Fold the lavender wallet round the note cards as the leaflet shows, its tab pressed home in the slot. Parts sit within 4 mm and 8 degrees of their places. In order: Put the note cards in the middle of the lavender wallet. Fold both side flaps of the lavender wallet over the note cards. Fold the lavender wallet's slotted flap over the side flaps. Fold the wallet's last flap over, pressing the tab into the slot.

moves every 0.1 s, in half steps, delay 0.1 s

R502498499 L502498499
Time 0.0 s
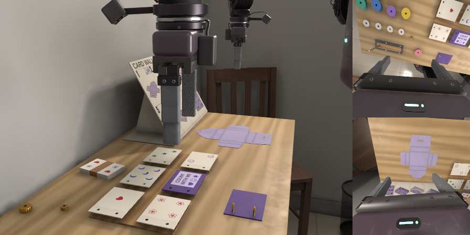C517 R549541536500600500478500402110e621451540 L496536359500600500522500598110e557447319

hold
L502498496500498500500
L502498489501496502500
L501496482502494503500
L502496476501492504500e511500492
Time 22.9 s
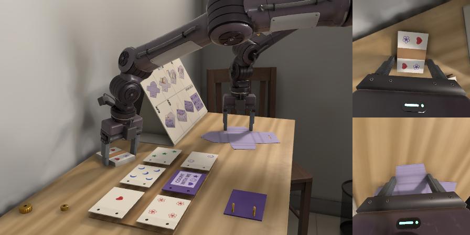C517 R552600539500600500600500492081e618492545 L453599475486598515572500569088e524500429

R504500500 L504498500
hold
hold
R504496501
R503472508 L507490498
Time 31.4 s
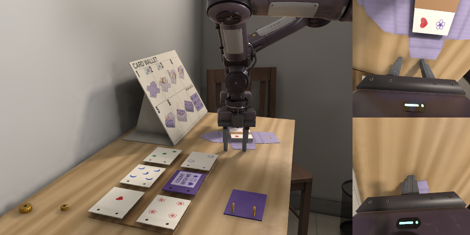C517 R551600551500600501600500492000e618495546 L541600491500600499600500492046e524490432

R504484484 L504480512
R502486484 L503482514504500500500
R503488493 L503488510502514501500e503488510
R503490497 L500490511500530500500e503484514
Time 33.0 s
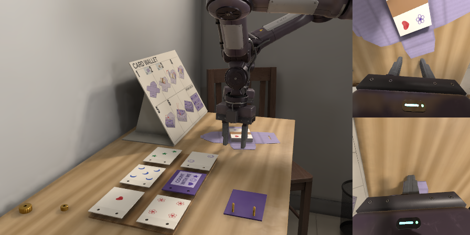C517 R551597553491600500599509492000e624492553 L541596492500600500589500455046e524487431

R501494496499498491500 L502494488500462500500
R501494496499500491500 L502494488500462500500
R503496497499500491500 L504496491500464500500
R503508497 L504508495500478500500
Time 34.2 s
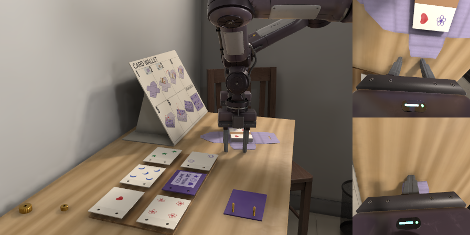C517 R551600551500600501600500493000e618496545 L541600490500600499600500492046e524492430

R501500487 L501500513
R501498487 L501498513
R501494487 L501494513
R503488486 L503488514
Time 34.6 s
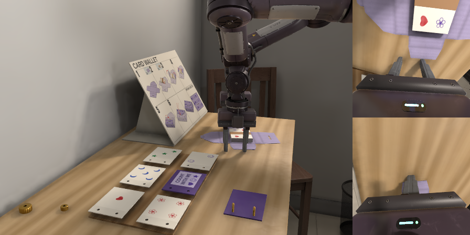C517 R551600550500600501600500493000e618496545 L541600490500600498600500492046e524492431

R504484484 L503484514
R503486482 L503482514
R503488482 L503482514504500500500
R503490486 L502486516504514500500
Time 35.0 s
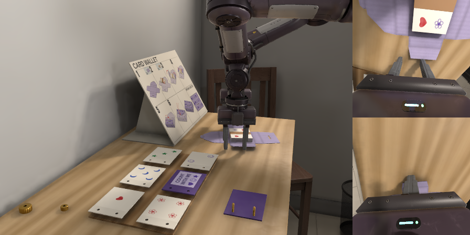C517 R551597550500600501600500493000e618494546 L541598491500600499600500491046e524491431

R503492493 L502488518502530501500
R503494503500500506500 L501492509502538501500
R506496513500500511500 L499496497502540501500
R506500517501500513500 L501502492500538500500e499490497
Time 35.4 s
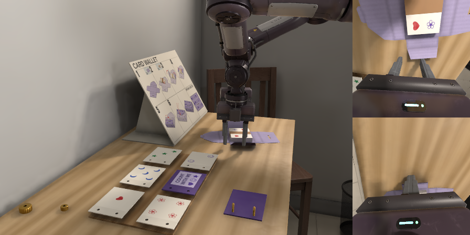C517 R550596548498600500600502493000e620493548 L541596494500600500596500473046e524489432

R504504517501500513500 L502504490500534500500e500490500
Re510500508 L503504493500522500500e499496502
hold
R502498501499500502500
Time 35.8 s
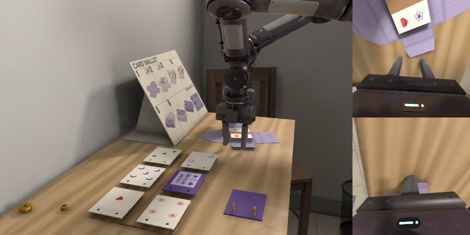C517 R551597552490600501599510493000e624492553 L541597492500600500587500450046e524487431

hold
hold
hold
R503498499
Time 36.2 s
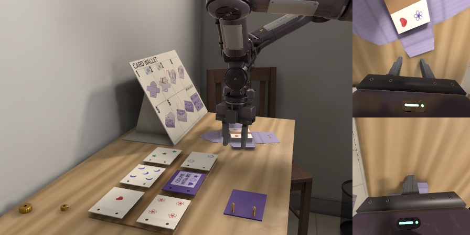C517 R551597552490599500599510493000e625492553 L540597492500600500587500450046e524487431

hold
hold
R503498499
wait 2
R515502499501500498500 L496504505502508501500
R527504497500500496500 L492510510502518501500
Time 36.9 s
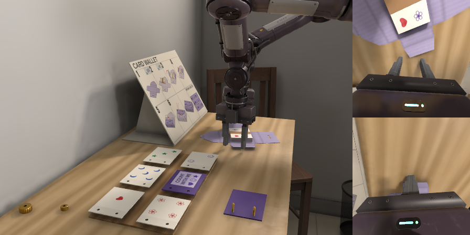C517 R551596552490599500599510493000e625492553 L540597492500600500587500450046e524487431

R530506499500500496500 L490512509500520500500
R527506497 L491510512500518500500
R518502492501500503500 L497506514502514501500
R507496488500500511500 L501498513502512501500
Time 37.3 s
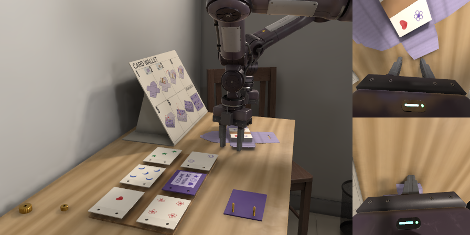C517 R556598551492600500599508493000e627491555 L538599494501600501579500439046e525488433

R502486488497500518500 L505480515504518501500
R501476487494498521500 L507460522508526501500
R501472481493498525500 L508456529512532502500
R499472474492498527500 L509462531513532501500e501476496
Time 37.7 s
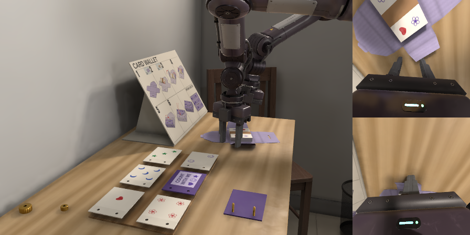C517 R556595549481598499598519493000e634490561 L538596498501600504569503428046e525486434

R496476464489496528500 L509468533515532501500e501480496
R496480460489494528500 L508474535516534504500e502486501
R498488461494496528500 L509480538518534505500
R498494465498498527500 L510486542518532505500
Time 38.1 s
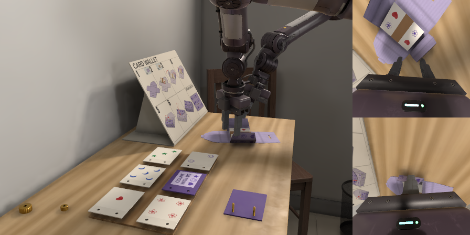C517 R556590542461592491592539494000e646490568 L540589505501599515548512413046e525481432

R498498467502500529500 L511492543517532506500
R499502468507504526500e517520506 L511500543514534508500
R500508472510506523500e506520502 L510510540508534507500
R498510476510508523500e501526498 L510516536501534509500
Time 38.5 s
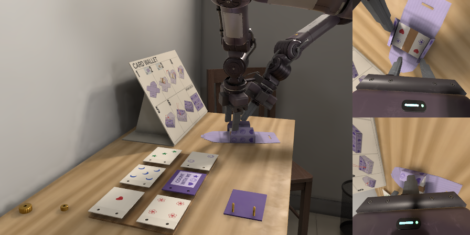C517 R555590534442581493582557495000e653495571 L542587515502596526524525406046e525481434

R501510481511508521500 L510520525493530508500
R503508486511508517500 L509524516485526507500
R504504491508508512500 L508526507474522507500
R504500495506506507500 L506522502468514505500
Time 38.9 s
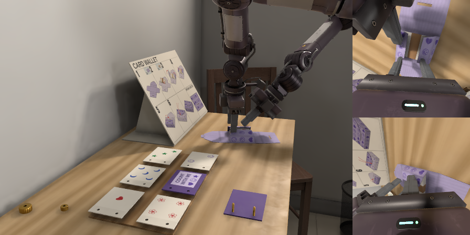C517 R554592530430572504572570495000e653500570 L543592521502598520500520402046e529482446

R504492500504504501500 L504514501475506503500
R507486498501502498500 L502508501484502502500
R522486493496498488500
R540492485493494474500 L501504496498500499500
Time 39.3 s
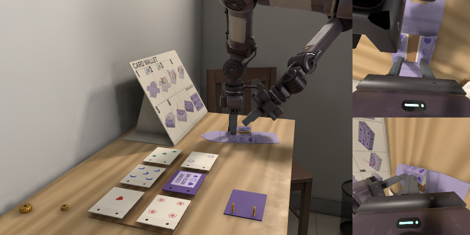C517 R555591530429570508570571495000e653500570 L544595522500600501492501400046e535483460

R549502478495496468500 L501502496500500500500
R549516472496498464500e468484490
R537530476497500463500
R523538485497500463500
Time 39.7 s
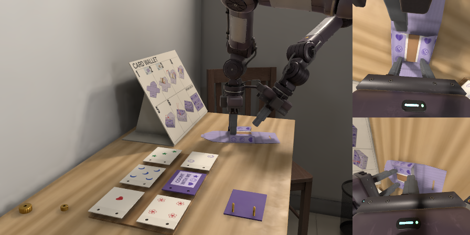C517 R565592526446584503584554494000e651496570 L544595522500600500492500400046e536483460

R512538492496498466500
R504530495493498474500
R501514498493500485500
R503506499498500495500
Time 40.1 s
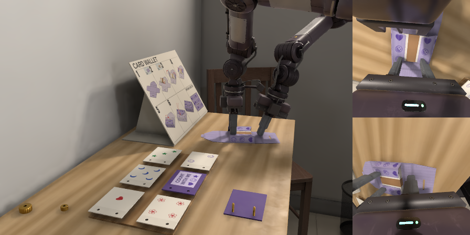C517 R568599524468595499595532494000e642498566 L544595522500600500492500400046e536483460

hold
hold
L501504496498500499520
hold
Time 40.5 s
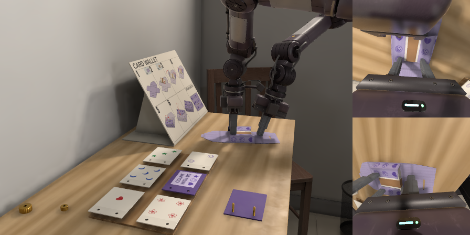C517 R568599524471596498595529493000e641498565 L544595522500600500492500400046e536483460

L500502494497500501500
L501502492496500500500
hold
hold
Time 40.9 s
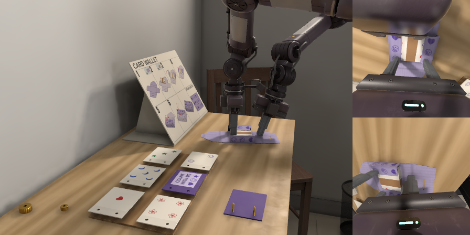C517 R568599524470596499595529493000e641498565 L544595522500600498492498400066e537483461

hold
hold
R519490494501500492500
R538478491501502481500
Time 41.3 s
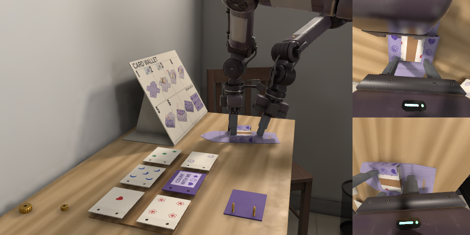C517 R568599524471596499596529493000e641498565 L544595522500600498492498400066e537483461

R553482486501504475500
R563494486500506472500
R561506485500504472500
R553514486501504475500
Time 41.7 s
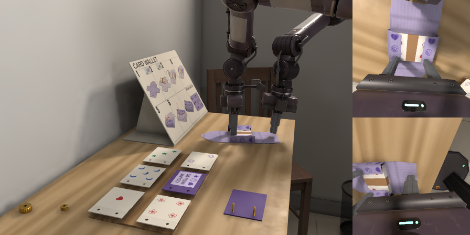C517 R581597521490600499599509490000e639495564 L544595522500600498492498400066e536483461

R531518492502502484500e483502489
R508518497
R493512502
R487504501
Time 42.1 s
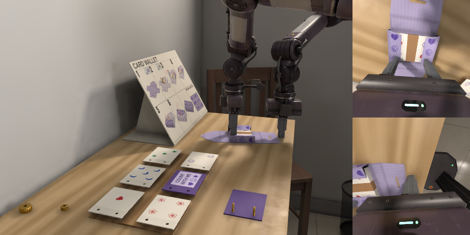C517 R586600520501600500599499489000e635496562 L544595522500600498492498400066e537483461

R484502502
R489500502
R493496502
R494492500
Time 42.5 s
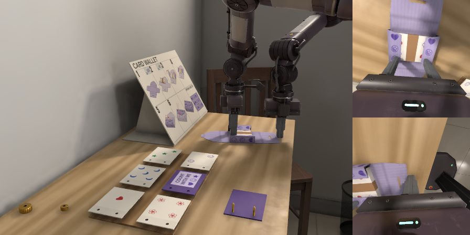C517 R585600520501600500599499489000e634496561 L544595522500600498492498400066e537483461

R494486500500502506500
R494482500500500511500
R489478500502500518500
R487474501502500522500
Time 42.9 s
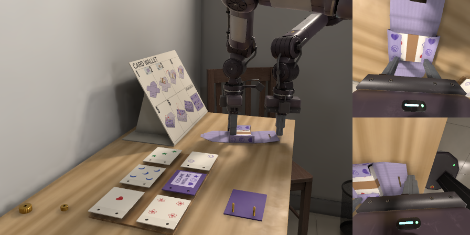C517 R584597520497600500599503489000e636495562 L544595522500600498492498400066e537483461

R482470502502500524500
R478472502502500522500
R478478502502500518500
R487486501501500513500
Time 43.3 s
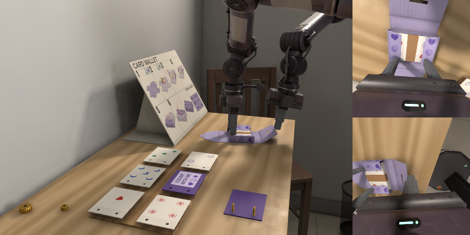C517 R581592520482598502598518489000e641493566 L544595522499600498492498400066e537483461

R508492501496500509500
R528498504490498505500
R537508516487498501500
R534514524489498502500
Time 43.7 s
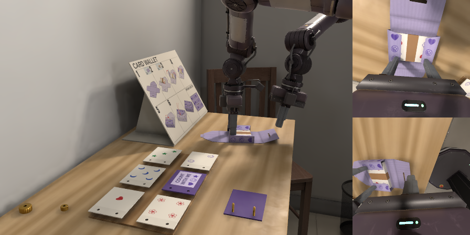C517 R584591521478597497597522489000e648493569 L544595522500600498492498400066e536483461

R520512516493498502500
R507504505
hold
R499498497
